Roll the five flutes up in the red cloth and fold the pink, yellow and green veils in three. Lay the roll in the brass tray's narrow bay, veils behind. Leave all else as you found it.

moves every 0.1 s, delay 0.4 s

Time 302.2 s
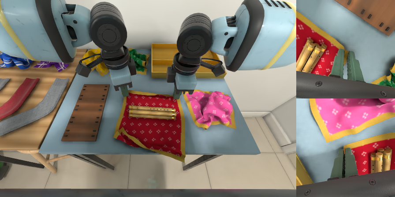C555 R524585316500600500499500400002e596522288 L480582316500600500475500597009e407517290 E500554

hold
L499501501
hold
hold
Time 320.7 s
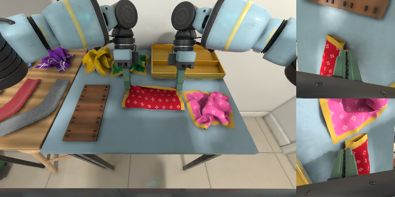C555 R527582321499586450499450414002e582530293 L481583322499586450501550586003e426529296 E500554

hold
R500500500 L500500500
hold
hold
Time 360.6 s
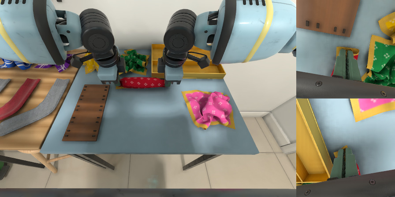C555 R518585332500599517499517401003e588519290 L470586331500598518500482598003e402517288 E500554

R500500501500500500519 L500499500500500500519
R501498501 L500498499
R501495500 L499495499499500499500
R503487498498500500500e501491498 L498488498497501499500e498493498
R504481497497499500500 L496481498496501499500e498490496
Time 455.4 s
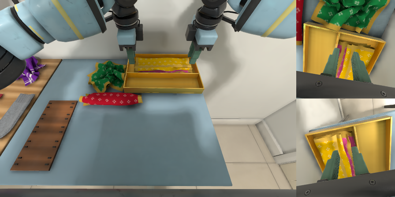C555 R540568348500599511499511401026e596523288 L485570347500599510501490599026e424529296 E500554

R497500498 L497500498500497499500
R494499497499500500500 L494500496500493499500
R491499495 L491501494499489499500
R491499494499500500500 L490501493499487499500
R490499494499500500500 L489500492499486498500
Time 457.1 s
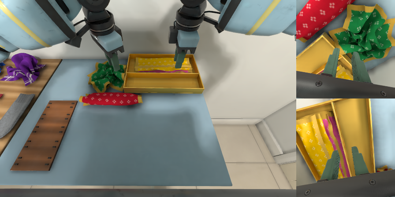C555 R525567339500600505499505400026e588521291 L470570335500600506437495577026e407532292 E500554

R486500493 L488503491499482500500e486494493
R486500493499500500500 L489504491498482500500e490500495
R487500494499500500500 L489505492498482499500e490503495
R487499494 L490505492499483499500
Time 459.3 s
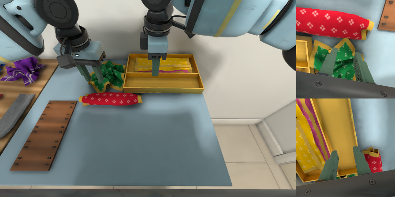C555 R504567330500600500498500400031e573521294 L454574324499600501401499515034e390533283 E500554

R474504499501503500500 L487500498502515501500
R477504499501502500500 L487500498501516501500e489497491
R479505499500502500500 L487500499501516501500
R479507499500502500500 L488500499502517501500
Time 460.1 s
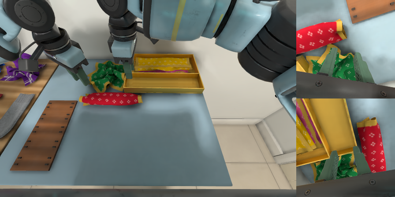C555 R483570330500600500492500400031e552522294 L443574323500600505417497556034e381533276 E500554

R489507499 L493501499501511501500
R494503500 L496500500501506501500
R499501500501500500500
R501500500 L500500500
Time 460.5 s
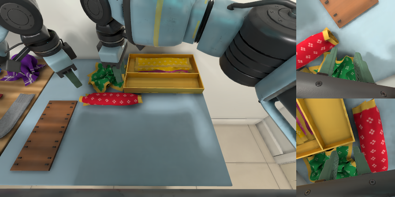C555 R474574329500600500488500401031e542524293 L437574322501600508437494578031e376534272 E500554

hold
hold
hold
R500504501500501500500
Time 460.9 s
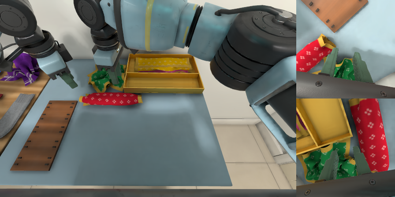C555 R472576329500600500488500401031e541524293 L436575322500600509444493582031e375534271 E500554

R500508502500502500500
R500511502
R500512501500501500500
R500513500500501500500
R500513500
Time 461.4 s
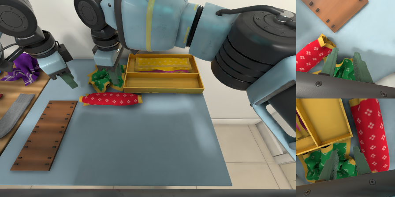C555 R472577329500600500487500401031e541525293 L436575322500600509443493582031e375534271 E500554

R500512500
R500510500
hold
R500502500501500500500
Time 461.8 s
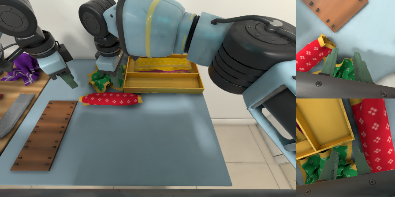C555 R472582330500600500485500401031e541528293 L436575322500600509443493582031e375534271 E500554

hold
hold
R500502501
R500505501
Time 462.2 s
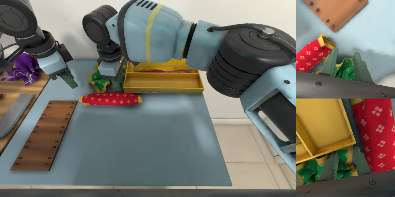C555 R472585330500600500485500401031e541530293 L436575322500600509443493582031e375534271 E500554

R500506500
R500505500
R500503500
hold
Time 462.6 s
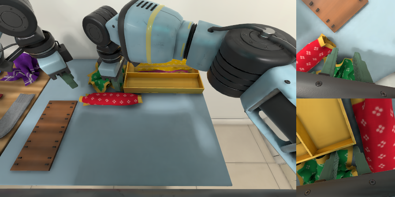C555 R472586330500600501485501401031e541530293 L436575322500600509443493582031e375534271 E500554

hold
R500501500
hold
R500502500
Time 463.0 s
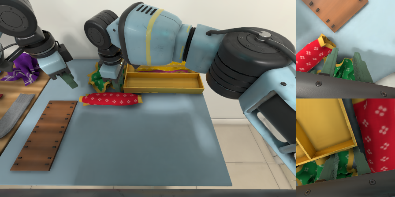C555 R472588330500600501485501401031e541531293 L436575322500600509443493582031e375534271 E500554

R500503500499500500500
hold
R500503500500500500492
R501504502
R501504504
hold
R500503502500500499492
R501503503
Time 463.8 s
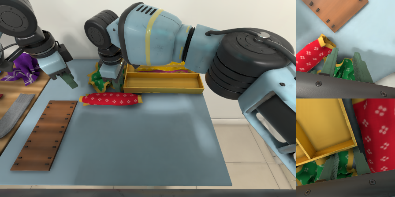C555 R472588330500600501485501401024e541531293 L436575322500600509443493582031e375534271 E500554

R501503504
R500504503
hold
hold
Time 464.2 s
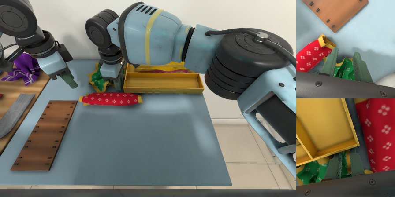C555 R472588331500600501485501401015e540531293 L436575322500600509443493582031e375534271 E500554

R500504501500500501492
R500503502500500501492
R500503503500500500493
R500503502500500500495
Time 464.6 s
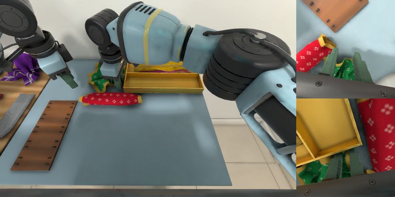C555 R472588332501600501485501401015e539532293 L436575322500600509443493582031e375534271 E500554

hold
hold
hold
hold
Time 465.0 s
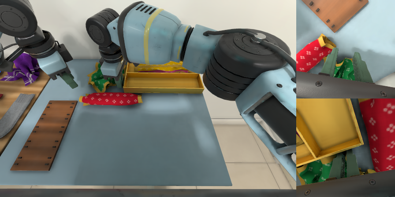C555 R472588332500600501485501401006e539532293 L436575322500600509443493582031e375534271 E500554

hold
Re500508500
R500502501e499512500
R500501501e499511500
R500497501500499500500e497502501
R499492500e498494500
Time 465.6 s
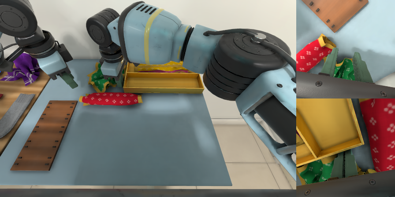C555 R472588332500600501485501401002e539532293 L436575322500600509443493582031e375534271 E500554

R498486500500498500500
R499483500
R499484500499498500500
R500485500500497499500
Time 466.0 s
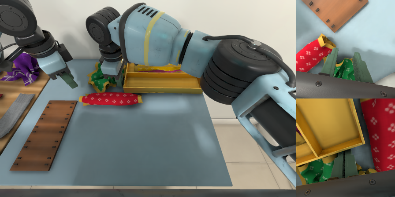C555 R472586332500600500485500401002e539534292 L436575322500600509443493582031e375534271 E500554

R502486501501497499500
R505487501502497500500
R510489501502498500500
R513490502503498500500
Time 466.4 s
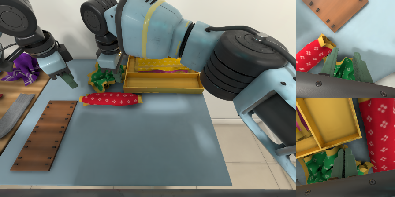C555 R472580332500600500488500401002e538531292 L436575322500600509443493582031e375534271 E500554

R513493502503497500500
R513495502502497500500
R515498502501498500500
R516499503501498500500e517497503
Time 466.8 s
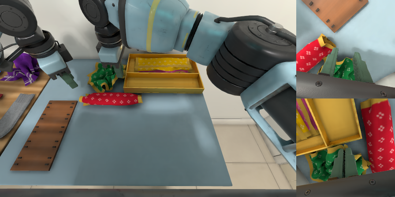C555 R475575333501600503492503400002e541528293 L436575322500600509443493582031e375534271 E500554

R517499503501498500500e519495502
R517499502501498500500e519499502
R516499502501498500500e516500502
R515500502
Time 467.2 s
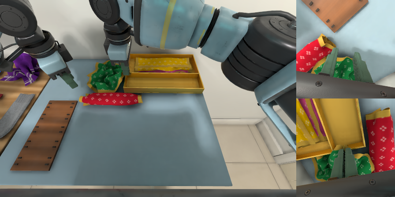C555 R481573334500600506496506400002e548527294 L436575322500600509443493582031e375534271 E500554

R512500502501499499500
R509500501 L500500500
R505500501
hold
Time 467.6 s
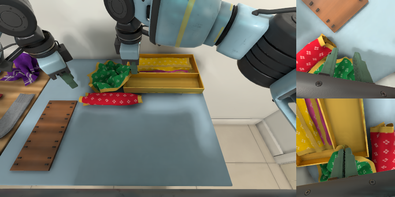C555 R488572335500600508499508400002e556526295 L436575322500600509443493582031e375534271 E500554

R500500500
hold
hold
hold
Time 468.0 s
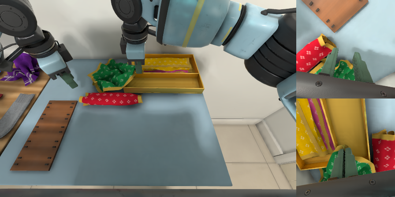C555 R491572336501600509499509400002e560526295 L436575322500600509443493582031e375534271 E500554

hold
R503499501
R507498502501499501500
R510498502
R511498502501499500500
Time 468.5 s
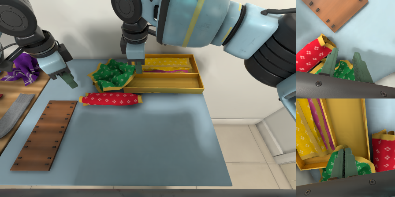C555 R491572336501600509499509400002e560526295 L436575322500600509443493582031e375534271 E500554

R512497503
R513496503502499500500
R514496504
R513497504501499500500
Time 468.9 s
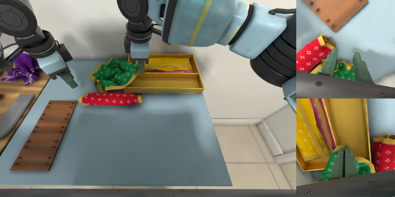C555 R494572336500600510500510400002e563526295 L436575322500600509443493582031e375534271 E500554

R512497503501499500500
R511497503502499500500
R510497502
R508498502
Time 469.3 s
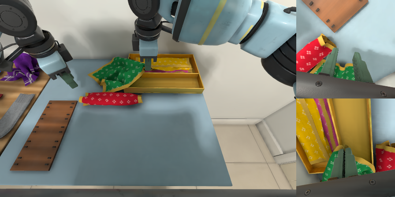C555 R500570338500599512501512401002e568526295 L436575322500600509443493582031e375534271 E500554

R505499501
hold
hold
hold
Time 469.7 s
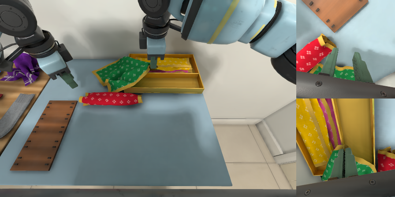C555 R504569339500599514502514401002e572526295 L436575322500600509443493582031e375534271 E500554

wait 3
L506500500499496500500
R499500500 L513500501499491499500
L518500501498487499500
R499500500 L521501501498484499500
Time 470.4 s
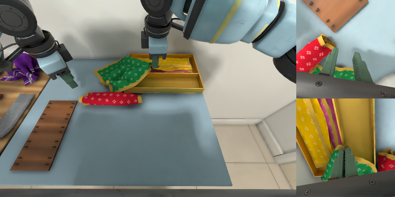C555 R505569339500599513502513401002e574526295 L436575322500600509443493582031e375534271 E500554

R499500500 L523501501498482499500e517497515
R499500500 L524501501498482499500
R498500500 L523501501498482499500
L521502500498482499500
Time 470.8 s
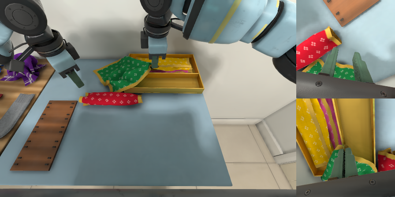C555 R505569339500599513502513401002e573526295 L442575322500600506432495573031e379534274 E500554

R498501501 L519502501498482499500
L519503501499482499500
R498500500 L518504500499482499500
R498500500 L518505500498482499500
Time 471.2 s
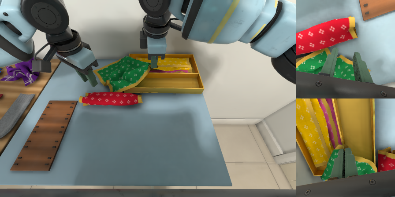C555 R504569339500599513503513401002e573526295 L452575322500600504415498552031e386533280 E500554

R498500500 L517505501498482500500
L515505501499483500500e512499507
R499500500e499497500 L512504500500487500500
R498500500e498496500 L509502500500490499500
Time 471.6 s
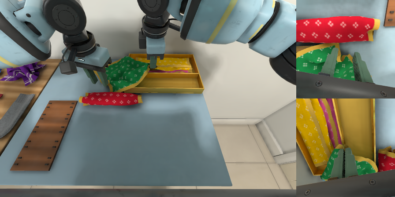C555 R504569339500599513503513401002e572526295 L460577323500600502404500527031e392534285 E500554

hold
L501501500
L500501500500500500500
hold
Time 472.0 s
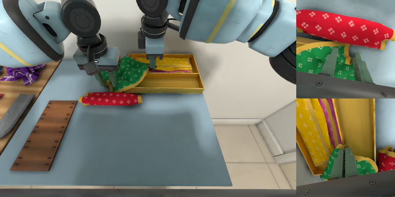C555 R503569339500599514502514401002e571525295 L466579323500600500400500502031e398535288 E500554

hold
L501502500
L502505501
L502509501
L501511500499499500500
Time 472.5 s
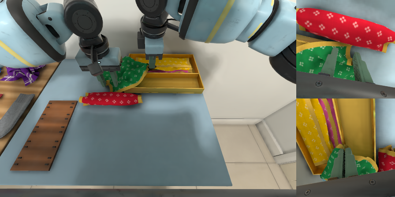C555 R503569339500599514502514401002e571525295 L467579323500600500400500501031e398535288 E500554

L501512500
L501511500
L500511500500500500497
L500512500501500500509
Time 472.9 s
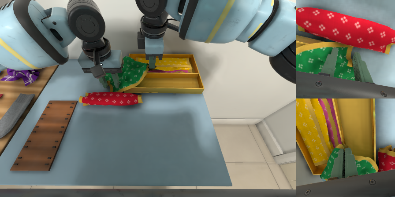C555 R503569339500599513502513401002e571525295 L467582323500600500400500501031e399537288 E500554

L500511500
L500508500
L500505500
hold
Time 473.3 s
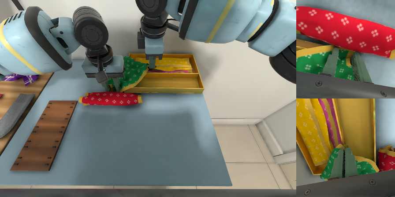C555 R503569339500599513502513401002e571525295 L467587323500600499400500500028e399539288 E500554

hold
hold
hold
L499492500
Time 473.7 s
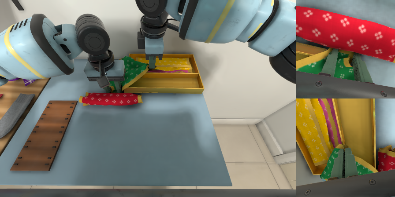C555 R503569339500599514502514401002e571525295 L467589323500600500400500500030e399540288 E500554

L499483500
L500479500499501500500
L499481500
L497487502500502500500
L494493505501504500500
L490497511501507501500
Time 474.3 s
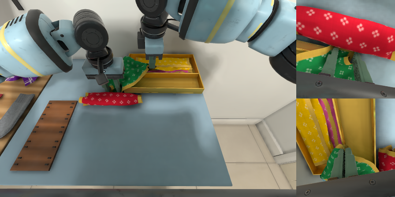C555 R503569339500599513502513401002e571525295 L467585323500600500400500501030e399538288 E500554

L487499515502510501500e496494498
L487500517502510501500
L488500518502508501500
L491503518502506502500
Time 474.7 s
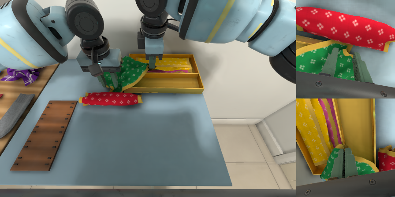C555 R503569339500599514502514401002e571525295 L465580324500600500400500505030e398536288 E500554

L494508517502504502500
L497513513
L498516509501501501500
L499518504
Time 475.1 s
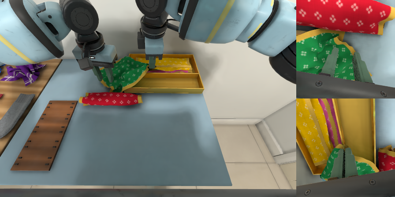C555 R503569339500599514502514401002e571525295 L461580331499600502402499518030e397535287 E500554

L500518502
L500511501
hold
hold
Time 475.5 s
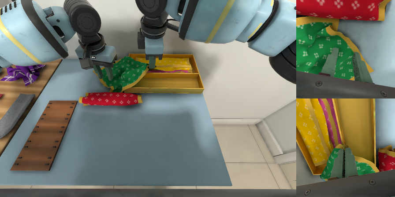C555 R503570339500599513502513401002e571525295 L459585337497600504402496522030e399537288 E500554

hold
hold
L499502503
L498502507
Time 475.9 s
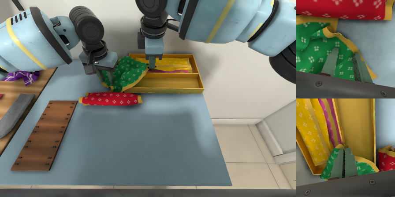C555 R503569339500599514502514401002e571525295 L459590337497600504402496522030e399539288 E500554

L497502510
L497502512
L497502513
R500500500 L496502514501500501500
L496502515
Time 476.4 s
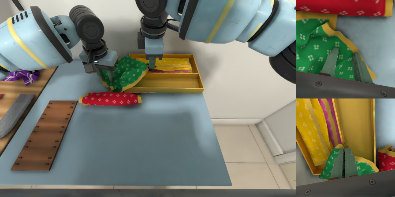C555 R503569339500599514502514401002e571525295 L458590340497600504402496522030e400539289 E500554

L496502515
L496502515
L496502515501500500500
L497502514e506496503
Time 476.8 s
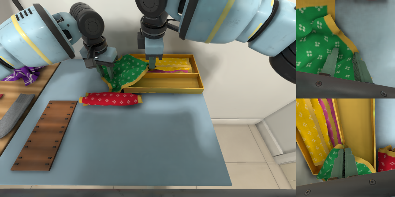C555 R503569339500599514502514401002e571525295 L457590345497600505403496522030e402539290 E500554

L497502513
L497502511
L497502509
hold
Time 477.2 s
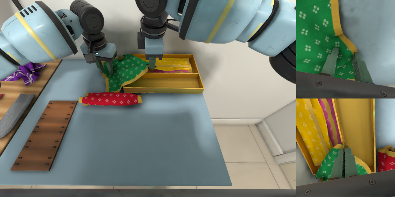C555 R503569339500599514502514401002e571525295 L455590351497600505403496522030e405539291 E500554

L500502502
L500502501
hold
hold
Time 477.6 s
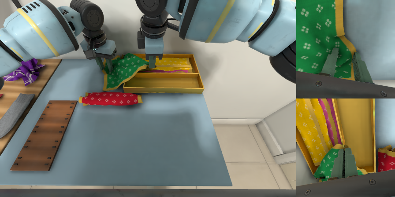C555 R503569339500599514502514401002e571525295 L454589355497600505403496522030e408537292 E500554

hold
L500487498497505499500
L500474496495510498500
L501475495496512498500
L501486494498512499500
L501493492500513500500
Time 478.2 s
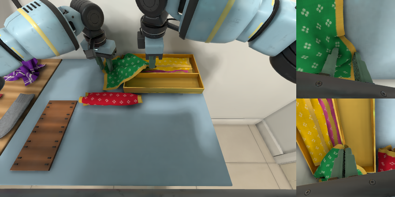C555 R503569339500599514502514401002e571525295 L454589355497600505403496523030e408537292 E500554

L501494491500513500500
L501495490500513500500
L501496489500514500500
L501497488500514500500e491496496
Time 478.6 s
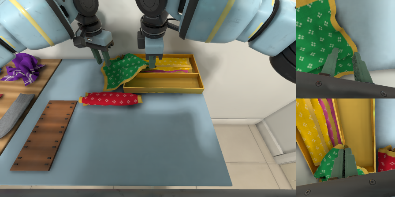C555 R503569339500599513502513401002e571525295 L455580353500600500408500540030e408534292 E500554

L501497488500514500500
L501497488500514500500
L502499488500514500500
L502500488500514500500
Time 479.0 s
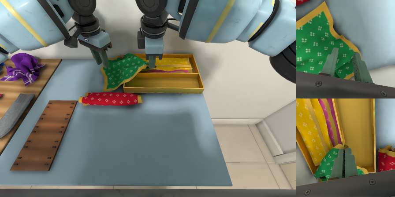C555 R503569339500599513502513401002e571525295 L455578348500600500419500558030e405533291 E500554

L502500488500514501500
L502500487500514501500
L502501487500515500500
L502502487500515500500
